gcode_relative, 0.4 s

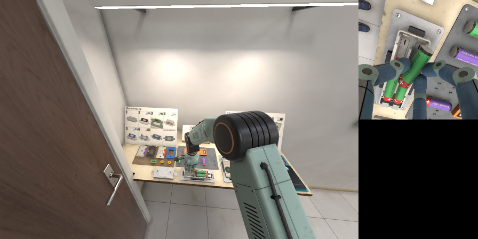R 498 156 52, 0 1 -100, 98 -22 0, 14, tips 0 -20 147, 9 8 144, -9 8 143. Base. Camera 59 213 737, 81 2 -58, 3 -100 0

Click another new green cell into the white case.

G91 G1 X-2.3 Y0.5 Z-4.9 A0.0 B-0.1 C8.2 S0.0
